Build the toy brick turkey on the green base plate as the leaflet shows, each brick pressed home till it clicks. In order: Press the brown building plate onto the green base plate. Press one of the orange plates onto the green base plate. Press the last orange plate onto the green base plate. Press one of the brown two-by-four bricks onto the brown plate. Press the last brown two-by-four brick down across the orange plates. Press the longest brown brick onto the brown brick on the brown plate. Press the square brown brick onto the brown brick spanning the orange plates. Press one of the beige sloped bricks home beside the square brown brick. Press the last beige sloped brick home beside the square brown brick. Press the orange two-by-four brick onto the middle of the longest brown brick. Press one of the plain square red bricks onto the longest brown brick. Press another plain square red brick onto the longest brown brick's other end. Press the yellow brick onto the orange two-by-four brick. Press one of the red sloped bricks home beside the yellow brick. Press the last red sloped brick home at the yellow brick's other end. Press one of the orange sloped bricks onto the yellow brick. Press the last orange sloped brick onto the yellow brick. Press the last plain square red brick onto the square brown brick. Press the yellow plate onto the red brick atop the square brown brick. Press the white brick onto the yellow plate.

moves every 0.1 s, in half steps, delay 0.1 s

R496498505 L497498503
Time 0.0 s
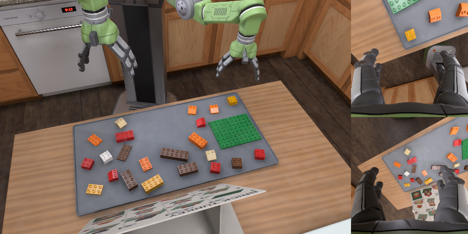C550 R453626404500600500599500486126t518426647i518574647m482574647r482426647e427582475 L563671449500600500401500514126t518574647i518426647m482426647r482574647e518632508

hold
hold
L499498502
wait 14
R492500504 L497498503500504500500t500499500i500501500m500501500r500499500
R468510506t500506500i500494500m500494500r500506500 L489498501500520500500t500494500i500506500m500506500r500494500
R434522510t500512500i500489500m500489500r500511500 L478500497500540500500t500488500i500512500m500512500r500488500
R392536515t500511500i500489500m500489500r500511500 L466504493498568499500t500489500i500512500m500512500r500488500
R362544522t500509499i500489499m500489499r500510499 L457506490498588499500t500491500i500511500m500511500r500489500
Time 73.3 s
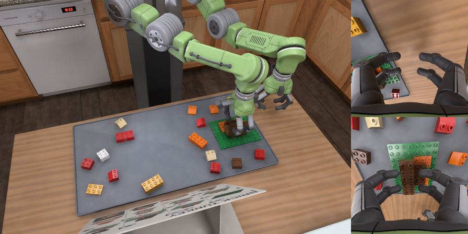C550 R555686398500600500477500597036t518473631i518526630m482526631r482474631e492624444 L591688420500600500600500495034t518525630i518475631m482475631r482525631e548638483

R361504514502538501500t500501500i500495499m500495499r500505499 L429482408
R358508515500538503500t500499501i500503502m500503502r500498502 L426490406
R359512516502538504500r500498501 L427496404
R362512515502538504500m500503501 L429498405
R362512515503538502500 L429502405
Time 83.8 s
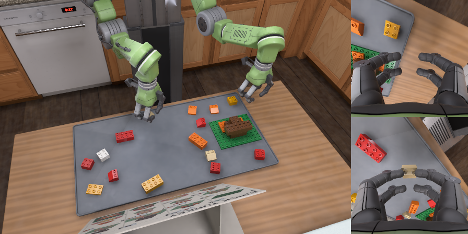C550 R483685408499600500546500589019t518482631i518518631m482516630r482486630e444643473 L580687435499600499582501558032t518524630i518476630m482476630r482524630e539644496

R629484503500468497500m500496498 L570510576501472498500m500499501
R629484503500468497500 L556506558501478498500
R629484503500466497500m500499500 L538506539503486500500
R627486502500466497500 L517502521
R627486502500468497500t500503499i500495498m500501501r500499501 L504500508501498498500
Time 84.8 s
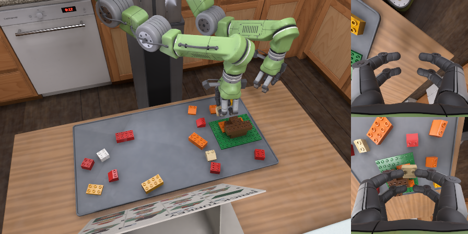C550 R549679409498600500488499599019t518482631i518517631m482514630r482487630e484629452 L595689450500600500569500573033t518525630i518475630m482475631r482525630e539645499

R597506501499474494500
R564514501499484494500i500497499
R533516500498492496500m500499500r500501500
R510510500t500503499i500495498m500499499
R500502500m500498499r500502499
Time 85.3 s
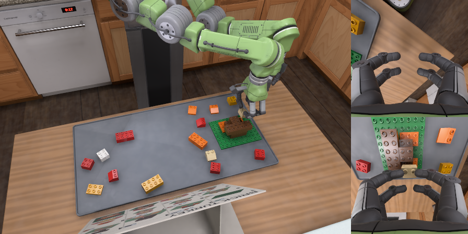C550 R568682410498600500473499596019t518482631i518518631m482515630r482486630e501618448 L595689450500600500569500573033t518525630i518475630m482475631r482525630e539645499

hold
R497500500500500497500
hold
hold
hold
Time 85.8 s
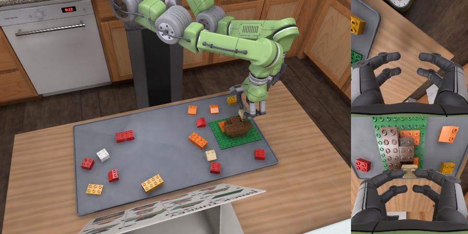C550 R568682410500600500473500596019t518482631i518518631m482513629r482488629e501618448 L595689450500600500569500573033t518525630i518475630m482475631r482525630e539645499

Ri500496498m500501500
R494498501r500499501 L496498502
L494498501
R496498499
hold
Rt500502499m500501501
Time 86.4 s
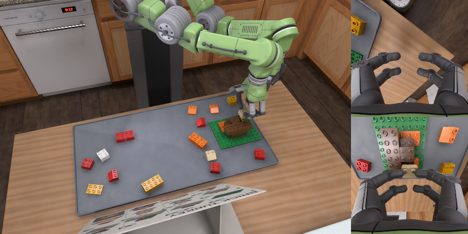C550 R568682409500600500473500596019t518482632i518518631m482514629r482487630e500619448 L595689449500600500569500573033t518525630i518475630m482475631r482525630e539645499

Ri500497499
R496506502
R494520501r500499500
R494526498498500499500
R495520496
R495512496
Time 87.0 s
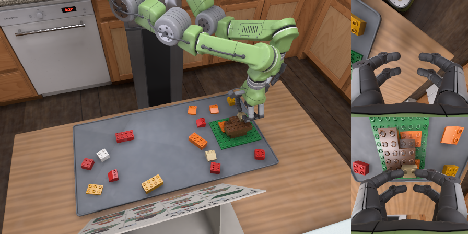C550 R567686409500600500473500596019t518482631i518518631m482515630r482486630e500620448 L595689449500600500569500573033t518525630i518475630m482475631r482525630e539645499

R496506499
R497506500i500496498
R497506500r500501500
R496508502m500499500
R496510502t500503498m500499499
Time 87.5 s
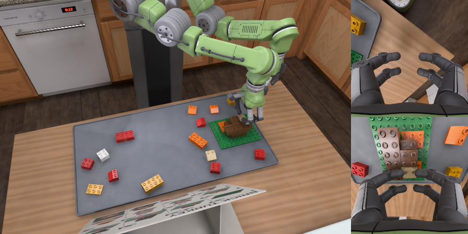C550 R567688408501600499473501596019t518482631i518518631m482515630r482486630e500620447 L595689449500600500569500573033t518525630i518475630m482475631r482525630e539645499

R496510502i500495498
Rt500504499i500494498m500498499r500502499
Rt500504499i500493498m500497499r500503499
Rt500505499i500492498
Rr500502499
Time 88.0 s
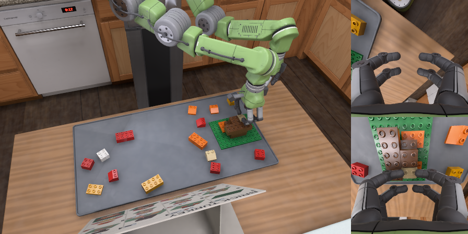C550 R567689408501600499473501596019t518483631i518518630m482513629r482489629e500620447 L594689450500600500569500573033t518525630i518475630m482475631r482525630e539645499

R496506502t500502499i500496499m500500499r500500499
R496502502t500499500i500499500m500501500r500499500
R496500502i500501500m500503501r500497501
R496500502t500498500i500502500m500503501r500497501
Rt500497500i500503500m500504501r500496501
Rt500496500i500504500m500504500r500496500
Rt500494501m500504500r500496500
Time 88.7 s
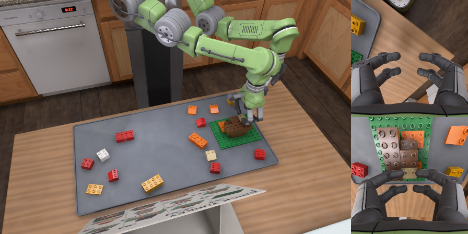C550 R567689408500600499473501596022t518482630i518520630m482515629r482487629e500621447 L595689449500600500569500573033t518525630i518475630m482475631r482525630e539645499

Rt500494501i500501500
Ri500499500
Rt500497501
hold
hold
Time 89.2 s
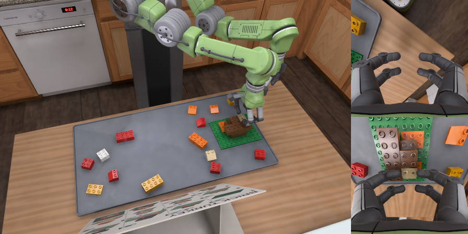C550 R567689408501600499473501596029t518476630i518521630m482518629r482483629e500621447 L595689449500600500569500573033t518525630i518475630m482475631r482525630e539645499

hold
Rt500499502
Rt500500502
hold
Rt500500501
hold
hold
Rt500500501
hold
hold
hold
hold
Rt500501500
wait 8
R498492503502500501500t500506500i500495500m500497501r500503501
R498486503
Rt500506500m500496501r500504501
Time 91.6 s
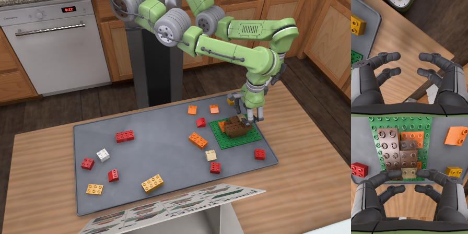C550 R567688408500600500473500596022t518481631i518519630m482517630r482484630e500620447 L595689449500600500569500573033t518525630i518475630m482475631r482525630e539645499

R496498502t500504500i500495500m500496500
Rt500503500m500497500
R496502502t500500499i500498499m500498499r500502499
R496506502t500504497i500493496m500492496r500508496
R496514502t500500499i500499500m500499500r500501500
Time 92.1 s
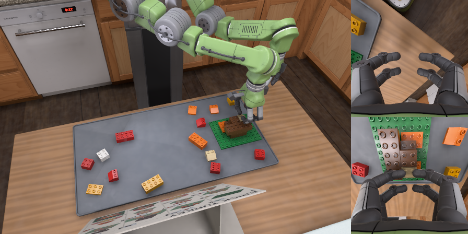C550 R567688408500600500473500596012t518486630i518513630m482513630r482488630e500620447 L595689449500600500569500573033t518525630i518475630m482475631r482525630e539645499

R499516502t500503499i500495498m500496498r500504498
R498516503t500499502i500503503m500504502r500496502
R496512502t500499504i500504504m500503502
Ri500506505r500496502
R495498504t500497505i500506505
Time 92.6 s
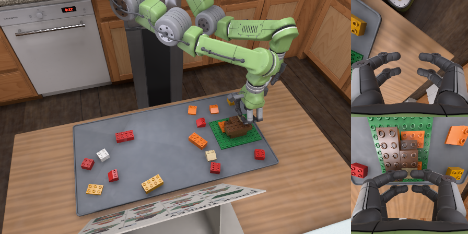C550 R567689408500600499473501596004t518489628i518510628m482512630r482488630e501620447 L594689450500600500569500573033t518525630i518475630m482475631r482525630e539645499

R496486505t500496505i500507505
R498486503t500496504i500506504
Rt500498501i500502501
Rt500501498i500498498
Ri500497498
